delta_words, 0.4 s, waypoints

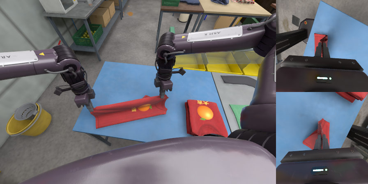R 135 505 313, 5 96 -28, 19 -28 -94, 4. L -245 506 233, 5 96 -27, -20 28 94, 3. Base. Camera 621, 0 83 56, 100 0 0

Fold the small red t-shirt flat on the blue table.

R right 6 up 29 near 27 tipnear 8 tipright 2 close 3 L right 6 up 30 near 26 tipnear 8 tipright 2 close 3 B500500500
